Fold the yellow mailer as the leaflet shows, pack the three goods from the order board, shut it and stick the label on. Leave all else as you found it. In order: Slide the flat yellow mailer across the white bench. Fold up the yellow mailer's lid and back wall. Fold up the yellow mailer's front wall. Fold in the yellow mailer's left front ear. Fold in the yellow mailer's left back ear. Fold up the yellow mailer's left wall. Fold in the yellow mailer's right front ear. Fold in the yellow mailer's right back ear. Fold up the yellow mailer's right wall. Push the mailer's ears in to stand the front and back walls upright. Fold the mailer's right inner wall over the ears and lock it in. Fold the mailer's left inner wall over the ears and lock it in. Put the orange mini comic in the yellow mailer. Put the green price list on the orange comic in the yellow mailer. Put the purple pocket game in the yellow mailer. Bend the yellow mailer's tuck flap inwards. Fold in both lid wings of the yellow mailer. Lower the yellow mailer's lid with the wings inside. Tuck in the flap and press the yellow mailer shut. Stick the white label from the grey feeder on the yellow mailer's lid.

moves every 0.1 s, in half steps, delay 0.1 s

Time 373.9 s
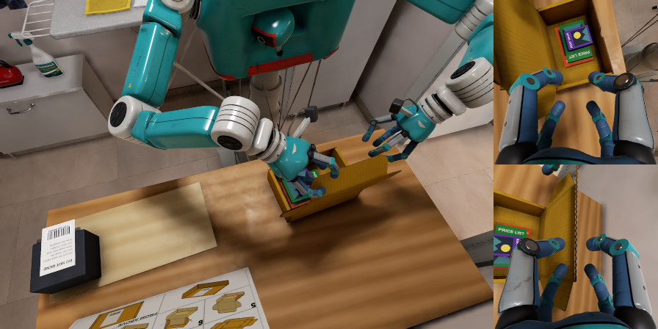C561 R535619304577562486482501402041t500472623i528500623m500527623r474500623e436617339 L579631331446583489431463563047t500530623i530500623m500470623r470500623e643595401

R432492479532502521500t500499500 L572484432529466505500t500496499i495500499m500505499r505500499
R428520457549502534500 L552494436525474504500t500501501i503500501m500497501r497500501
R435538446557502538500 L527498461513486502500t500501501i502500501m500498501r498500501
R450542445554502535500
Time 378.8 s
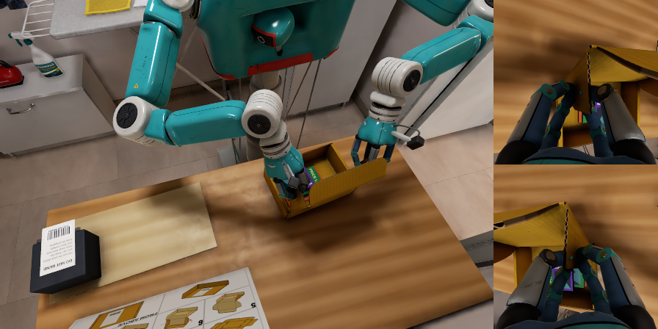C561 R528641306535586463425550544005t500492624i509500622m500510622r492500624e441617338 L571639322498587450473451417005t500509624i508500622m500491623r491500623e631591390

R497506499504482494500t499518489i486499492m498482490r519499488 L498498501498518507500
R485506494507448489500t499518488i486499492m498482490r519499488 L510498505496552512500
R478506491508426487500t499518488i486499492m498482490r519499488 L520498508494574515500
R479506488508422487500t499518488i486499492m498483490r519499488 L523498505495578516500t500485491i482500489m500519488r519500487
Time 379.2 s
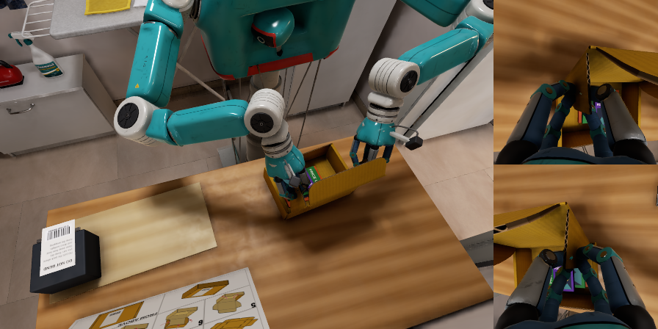C561 R527641306539586467421550537005t500492624i509500622m500510622r492500624e438617338 L571640322493586450466451420005t500509624i508500622m500491623r491500623e634591392

R482506485506426487500t499515491i488499494m498486492r515499491 L523498501496574514500t500488493i485500491m500516491r516500490
R486506484504432488500t500506497i495500498m499495497r506500497 L520496496495566510500t500496498i494500497m500506497r506500497
R491504486503442491500t500499500i501500500m500501500r499500500 L517496494494558508500t500501500i501500500m500499500r499500500
R497504491501458496500t500498500i502500500m500502500r498500500 L513496496495542504500t500503500i502500500m500498500r498500500
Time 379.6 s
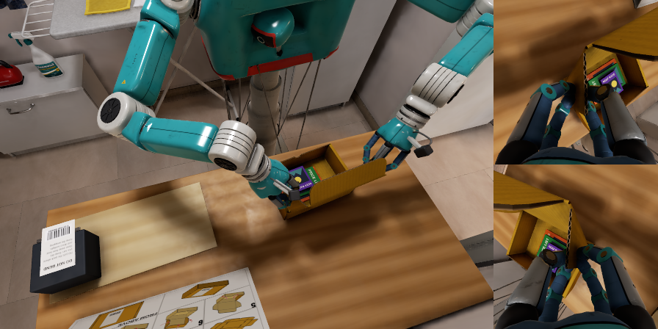C561 R522641303555583496416555495004t500492624i510500622m500510622r492500624e432615339 L576640323462584461434446448005t500509623i509500622m500491623r491500623e642594400

R498502494497470499500t500496500i503500500m500504500r497500500 L509496497496530501500t500504500i503500500m500496500r496500500
R492492496497480499500t500495500i504500500m500505500r496500500 L511488501497518499500t500504500i504500500m500495500r496500500
R484480495497488499500t500487500i513500501m500513501r486500500 L515478508499512498500t500511500i513500500m500489500r488500500
R471456495498492501500t500483499i519500501m500518501r481500499 L527458516499506498500t500516500i518500501m500483501r483500500
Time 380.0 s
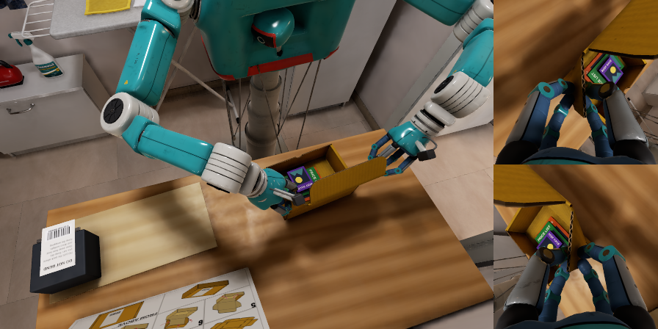C561 R521642301556582509421556475011t500488624i512500622m500513622r489500624e434614338 L578639322452582469425443466012t500513624i512500622m500488623r488500623e642596401

R460440493496494501500t500494500i504500501m500504501r495500500 L537442521497506497500t500505500i504500501m500497501r496500500
R453454493476484498500t500496500i506500501m500505501r494500500e463486508 L542454526480516486500t500504500i505500501m500495501r495500500
R449482492452474495500t500491500i510500500m500510500r490500500 L543480528463528470500t500509500i510500500m500490500r490500500
R451500485439468495500t500483500i518500500m500518500r482500500 L546500523454532463500t500518500i518500500m500481500r482500500
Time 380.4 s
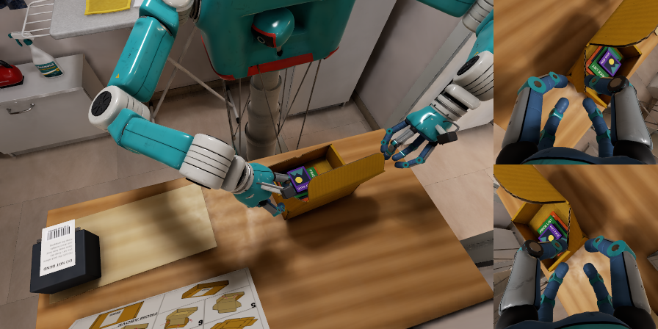C561 R513632299556583507424554465034t500477624i524500623m500524623r477500624e429610339 L585630326454583468420445476032t500523624i522500624m500478624r478500623e647591406

R459508478437466496500i514500500m500514500 L546508512451534462500
R473516469437466496500 L541516497452534463500t500508499m500490499
R488522464437466496500 L532522483449536462500
R508524468437466496500 L514524472449536462500
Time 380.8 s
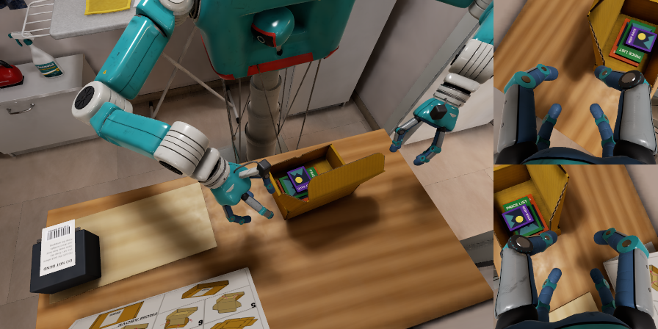C561 R505634294560579484439532428065t500460624i539500623m500539623r461500624e417613344 L595632328466579449406468513066t500540624i539500624m500461624r461500624e654590416

R526522477441468494500m500501500 L495522468452532465500m500499500
R521514489461480496500 L490514478469520477500
R509504497483492499500 L495504491
hold
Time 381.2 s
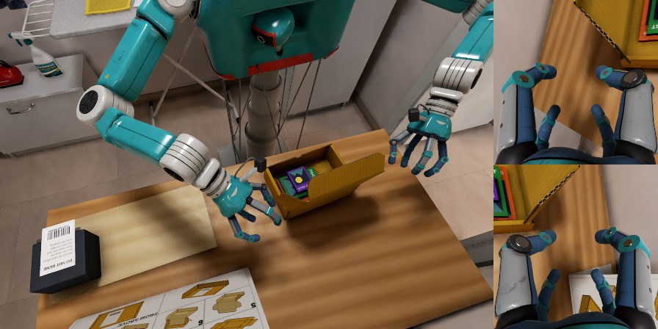C561 R508639288567567469457501410067t500460624i540500623m500540623r460500624e416618348 L597637321471567432408499539068t500540623i540500624m500459623r460500624e654596417

hold
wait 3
L501496502
hold
hold
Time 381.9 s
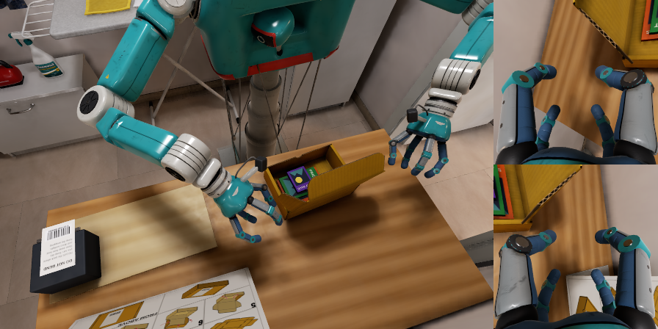C561 R508639288567567468458499409067t500460624i540500623m500540623r460500624e416618348 L597637321471567432408500539068t500540623i540500624m500459623r460500624e654596417

hold
R518496509500496500500 L482496504500498500500
R537496515500494500500 L465494508500494500500
R537494523 L459494510
R529494528 L462494506
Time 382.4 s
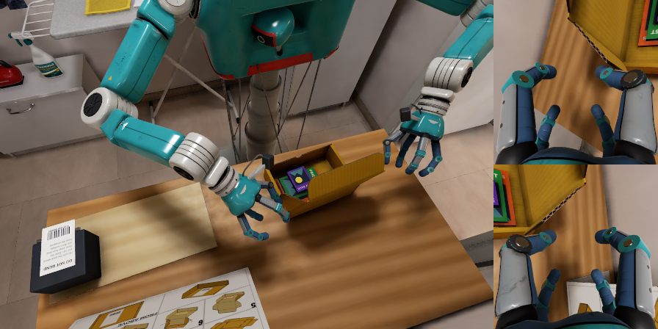C561 R513639290568567470460500408067t500460624i540500623m500540623r460500624e418619347 L592636322473567431407500537068t500540623i540500624m500459623r460500624e653596415

R527494529 L461494503
R530496528 L459494497t500501500
R530496520 L465496491
R527498512t500498500 L473498490
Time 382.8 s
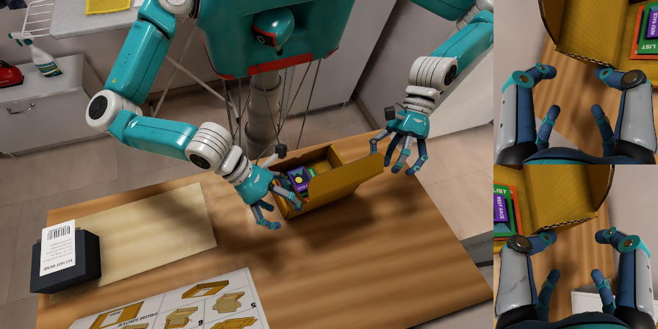C561 R519638295568567470460499408066t500461623i540500623m500540623r460500624e421620346 L584636322473567431407500537067t500540623i540500624m500459623r460500624e650598411

R521498506t500497500 L482498489e487496481
R513500506500498500500 L486500496499500498500t500503501e491494486
R498504526493492504500t500495500 L481504519497506491500e499500498
R489508548482486510500 L474508542496514480500t500504501
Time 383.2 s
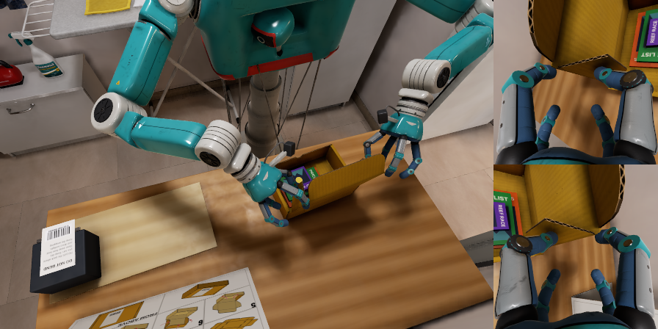C561 R523638297568567470461499408065t500462623i540500623m500540623r460500624e424620344 L580636320473567431407502537066t500539623i540500624m500459623r460500624e648598407

R489510554470478517500t500495500i501500500 L474510547492524469500t500504501
R493510547463470523500 L475508538490532459500t500504501
R494514540458466527500t500496500 L475512532489534453500
R496518539456464527500 L472516530487536449500t500503500
